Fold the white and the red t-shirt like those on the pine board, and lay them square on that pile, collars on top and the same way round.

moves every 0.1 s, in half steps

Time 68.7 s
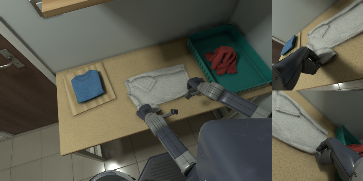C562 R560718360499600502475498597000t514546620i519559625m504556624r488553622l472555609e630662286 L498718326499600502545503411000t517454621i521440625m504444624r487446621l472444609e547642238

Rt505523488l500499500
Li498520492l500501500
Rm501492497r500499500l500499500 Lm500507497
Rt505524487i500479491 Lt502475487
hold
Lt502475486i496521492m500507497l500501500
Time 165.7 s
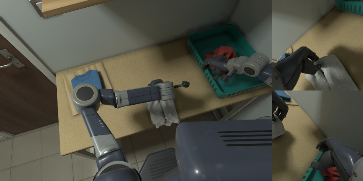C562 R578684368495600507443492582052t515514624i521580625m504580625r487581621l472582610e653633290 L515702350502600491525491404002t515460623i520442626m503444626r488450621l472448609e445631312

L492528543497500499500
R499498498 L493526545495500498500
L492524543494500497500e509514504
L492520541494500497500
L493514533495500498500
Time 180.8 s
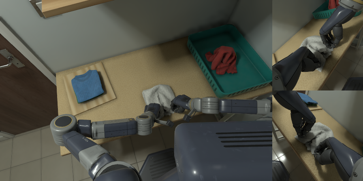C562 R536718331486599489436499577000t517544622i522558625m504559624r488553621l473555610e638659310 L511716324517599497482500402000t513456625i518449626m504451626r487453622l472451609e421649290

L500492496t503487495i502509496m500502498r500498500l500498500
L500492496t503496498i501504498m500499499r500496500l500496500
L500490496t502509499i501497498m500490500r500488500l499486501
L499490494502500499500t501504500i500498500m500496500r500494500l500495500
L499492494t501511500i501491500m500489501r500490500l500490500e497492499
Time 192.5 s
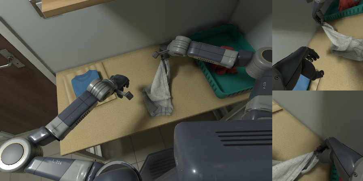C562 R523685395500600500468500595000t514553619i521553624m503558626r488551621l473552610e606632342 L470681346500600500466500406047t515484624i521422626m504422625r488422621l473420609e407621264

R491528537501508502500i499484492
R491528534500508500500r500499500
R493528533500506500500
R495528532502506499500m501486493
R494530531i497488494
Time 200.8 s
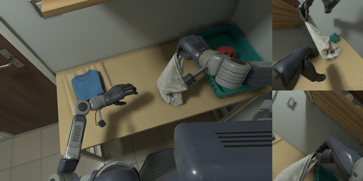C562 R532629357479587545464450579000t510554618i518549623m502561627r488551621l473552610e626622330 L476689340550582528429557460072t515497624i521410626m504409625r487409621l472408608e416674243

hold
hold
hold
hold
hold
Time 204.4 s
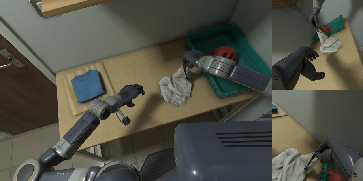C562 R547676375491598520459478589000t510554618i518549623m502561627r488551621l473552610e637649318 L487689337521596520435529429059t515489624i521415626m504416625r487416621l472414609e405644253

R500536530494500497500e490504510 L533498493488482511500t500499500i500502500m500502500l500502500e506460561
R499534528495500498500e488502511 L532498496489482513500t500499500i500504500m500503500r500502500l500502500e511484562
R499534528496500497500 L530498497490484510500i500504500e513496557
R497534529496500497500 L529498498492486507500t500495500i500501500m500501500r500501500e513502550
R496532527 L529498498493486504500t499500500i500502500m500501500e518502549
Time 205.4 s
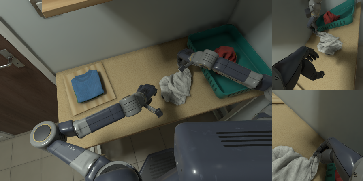C562 R546695392494599512459487590000t510554618i518549623m502561627r488551621l473552610e629655324 L502689336504600508454509412051t515486624i521419626m504420625r487419621l473417609e414639283

R494532531496500497500 L534498500493490504500
R494530531 L534500500495490503500t500499500
R495526528499500498500 L530500502495490503500e533490544
R495522523497500499500 L525498500495492503500
R495516516 L520498498496494502500
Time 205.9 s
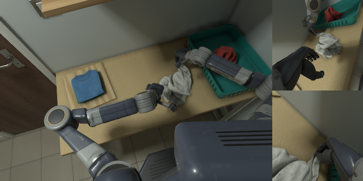C562 R545705401496600508458491590000t510554618i518549623m502561627r488551621l473552610e623657328 L512689337500600501463501407050t515486624i521420626m504420625r487420621l473418610e424638296

R495510512e489500508 L515500499498496501500
Re495492507
L501498497
L499498498500500500500
hold
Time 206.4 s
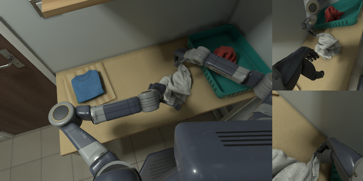C562 R545706403496600508458491590000t510554618i518549623m502561627r488551621l473552610e622656329 L514689337500600500465500406050t515485624i521420626m504420625r487420621l473418610e426637298

hold
hold
R499500498
R496500497
hold
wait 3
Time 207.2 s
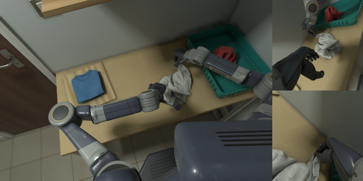C562 R544707403496600508458491590000t510554618i518549623m502561627r488551621l473552610e622656329 L514689337500600500465500406050t515485624i521420626m504420625r487420621l473418610e426638298

L513500502500498500500
L526500511502494499500i500501500m500501500l500501500
L543500520502490499500
L556500527503488501500e563502548
L565504531503486501500e578498551
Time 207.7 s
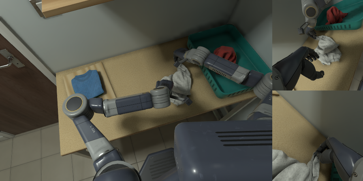C562 R544706403496600508458491591000t510554618i518549623m502561627r488551621l473552610e622656329 L524689343500600501473501404049t515485624i521421626m504421625r487420621l473418610e436638306

L569506535504486500500e582502546
L568510533504486500500e583506539
L562512530504484500500r500501500e576506531
L558514528504484500500
L553516526504484498500
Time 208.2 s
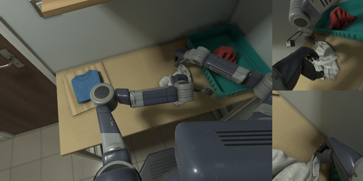C562 R544707403496600508458491591000t510554618i518549623m502561627r488551621l473552610e622656329 L541693351499600504486504401049t515485624i521421626m504421625r487420621l473418610e459640316

L548518522505484497500
L543520520504484500500
L537520518504484500500e560510506
L533522514504484500500t500499500i500501500e549508503
L526524511504484500500m500501500e546510500
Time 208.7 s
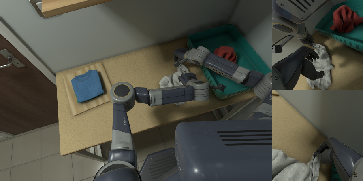C562 R544707403496600508458491590000t510554618i518549623m502561627r488551621l473552610e622656329 L554699358499600507503507400049t515485624i521421626m504421625r487421621l473418609e475643319

L521526509504484498500
L515526508504484498500
L511530503504486500500
L504532500504490500500
L501538497502494499500
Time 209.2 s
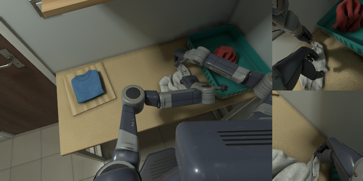C562 R544707403496600508458491590000t510554618i518549623m502561627r488551621l473552610e622656329 L557707360498599510515510402048t515485624i521422626m504422625r487421621l473418610e485648318

L499540498e507516496
L498542496
L498534496
L499524498
L499512498
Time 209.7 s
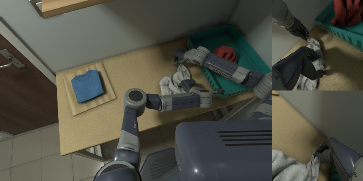C562 R544706403496600508458491590000t510554618i518549623m502561627r488551621l473552610e622656329 L557717360498599510516510402047t515485624i521422626m504422625r487421621l473418610e486653316

hold
Lm500499500
Li500501500r500504500l500503500
Lt500495499i500504499m500501500r500507500l500507500
Lt500498500i500502500m500502501r500502500l500502500
Lt500493499i500504499m500502500r500504500l500505500
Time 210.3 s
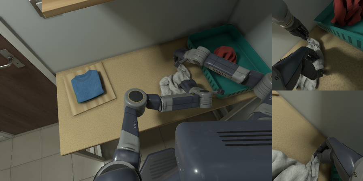C562 R544707403496600508458491590000t510554618i518549623m502561627r488551621l473552610e622656329 L557718360498599511516511402043t515482624i521424625m504423625r487425621l473423610e486653316

Lt500498500i500502500m500502500r500501500l500501500
Lt500497500m500501500r500504500l500504500
Lt500491499i500505500m500503500r500504500l500503500
Lt501484497i500509499m500505500l500503500
Lt501483496i500510498m500506499r500503500l500503500
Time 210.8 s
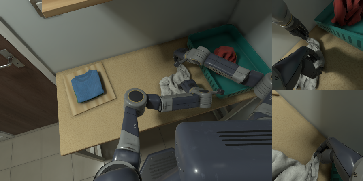C562 R544707403496600508458491590000t510554618i518549623m502561627r488551621l473552610e622656329 L557718360498599511516511402025t516469622i521432625m504427625r487430621l473427610e486653316

Lt501487497i500509498m500507499r500504500l500504500
Lt500492498i500507499m500506499r500505500l500505500
Lt500497500m500505500l500505500
Lt500497500i500504500m500504500r500504500l500505500
Lm500504500r500504500
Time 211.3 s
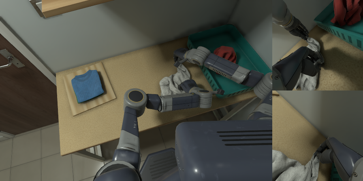C562 R544707403496600508458491590000t510554618i518549623m502561627r488551621l473552610e622656329 L557718360498599510516510402007t516459620i521440623m504434624r487435622l473434610e486653316

Lt500496499i500504499m500504499r500504500l500504500
Lt500496499m500504499r500504500
Lt500495498i500504499m500504499r500504500l500503500
Lt500494498i500505499m500504500
Ll500502500
Lt501494498i500506499m500503500r500502500
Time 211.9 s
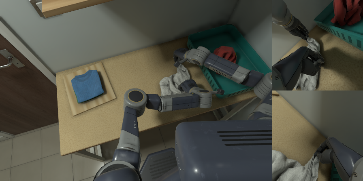C562 R544707403496600508458491590000t510554618i518549623m502561627r488551621l473552610e622656329 L557718360498599510516510402002t516457620i521442624m504438624r487440622l473439610e486653316

Lt501493497m500504499r500502500l500502500
Li500507498r500503500
Lt501492497m500504499l500502500
hold
Li499508497
Lt500491497r500502499l500501500
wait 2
Lm500503500l500501500
Lm500503499
Li500509497m500504499
Lt501491497r500502500
hold
Ll500501500
Lt501490496i499510497
hold
Lm500504499
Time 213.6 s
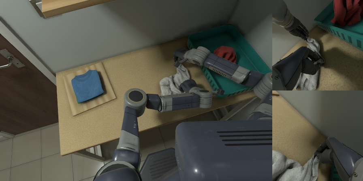C562 R544707403496600508458491590000t510554618i518549623m502561627r488551621l473552610e622656329 L557718360498599510516510402000t516456622i521442625m504442624r487445622l472444610e486653316

Lr500502500l500501500
hold
Lt501489496i499511497m501504499
hold
Li500511496
R500496496 L498496496t501487495i500511496m500505499r500502499l500501500
R500490496 L497488495i500512496l500502500
R501484493 L494478494m500505498
R501480490 L491468496500502500500r501502500
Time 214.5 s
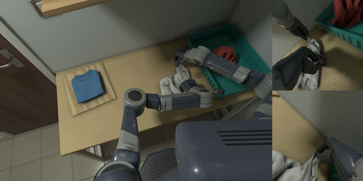C562 R544705402496600508458491590000t510554618i518549623m502561627r488551621l473552610e622655329 L557715359498599510516510402000t517457622i522443626m504444625r487447621l472446610e485652317

R502476487 L488460495498504501500t501486494m500505498e483476507
R501472486 L485454494497504499500e477470508
R503472485 L485454492499504498500r500501500l500501500
R502472483 L482456492500504500500i499513495
R502470483 L481458490
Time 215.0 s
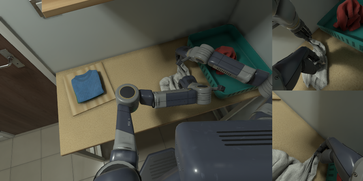C562 R545699399496600508459491591000t510554618i518549623m502561627r488551621l473552610e625653328 L554705358499600509513509401000t517457622i522443626m504445625r488449622l472447610e479646318

R504472482 L478460489500502500500
R504474482 L475462488
R502474483502500499500 L472466486
R501472481503500501500 L471466484503502501500e470480500
R503472480 L467466486e468476499
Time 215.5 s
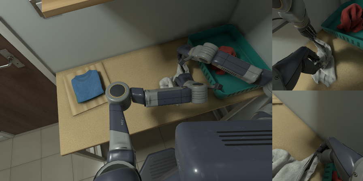C562 R546691395496599509459490590000t510554618i518549623m502561627r488551621l473552610e628650326 L546694355499599510511510401000t517457622i522443626m504445625r488449622l472447610e471641319

R503474480 L465468485
R501474481 L464468483
R502474478503500501500 L461470483501502502500
R502474478e511486494 L461470483503502501500
R502474478 L461470483
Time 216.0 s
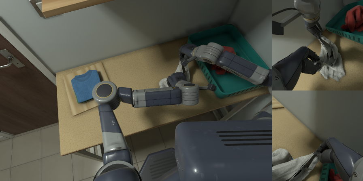C562 R547684390495599511459488590000t510554618i518549623m502561627r488551621l473552610e631647325 L536685351499599512509512401000t517457622i522443626m504445625r488449622l472447610e460637317

R502474478500500500500 L461472483
R504474477 L459472484e462480489
R503474476503500501500 L460470485503502501500
R503472476 L462470484
R503472476 L464470483
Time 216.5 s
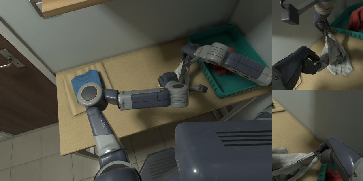C562 R548677384495599512459487590000t510554618i518549623m502561627r488551621l473552610e633644323 L525677347499599513509513401000t517457622i522443626m504445625r488449622l472447610e450633314

R503472476 L465468485502500499500
R502470474501500502500e508482493 L467468486
R502470474 L468468488501502502500
R501470472503500501500 L470468487503502501500
R500468470 L470466487
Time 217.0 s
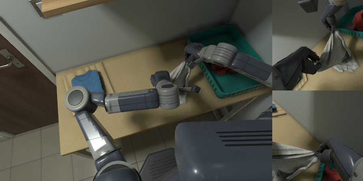C562 R549669377494599514459485590000t510554618i518549623m502561627r488551621l473552610e636640321 L517668344499599515508515401000t517457622i522443626m504445625r488449622l472447610e441629309

R502468470503500501500 L471466488503502501500
R501468468 L471466488e473482480
R497466465 L473466488503500501500e473480480
R497464465503500501500 L474466489503500501500
R497466465 L474466489503502501500
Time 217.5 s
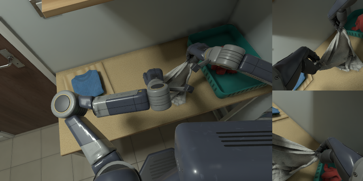C562 R549660369493598516460483590000t510554618i518549623m502561627r488551621l473552610e638636319 L509659341499599517507517402000t517457622i522443626m504445625r488449622l472447610e434625304

R498466462e505474497 L474466489
R497464461503498501500 L474466489
R497464461 L475464488503500501500
R497464461501500502500 L475464488504502500500
R495466462 L477468492
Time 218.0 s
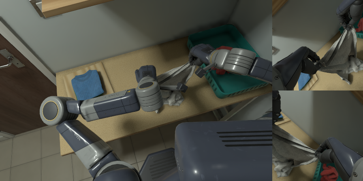C562 R549651360492598518459480589000t510554618i518549623m502561627r488551621l473552610e638630318 L503650339499598519505519402000t517457622i522443626m504445625r488449622l472447610e427622298

R495470466503500501500 L480472493
R496474472e501476497 L485476494503500501500
R497480479 L490482494
R500488487 L493490495
L496496497
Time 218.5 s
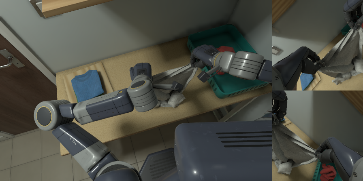C562 R548644352491598519459479589000t510554618i518549623m502561627r488551621l473552610e638625318 L498644338499598521505521402000t517457622i522443626m504445625r488449622l472447610e425622296

hold
hold
hold
hold
hold
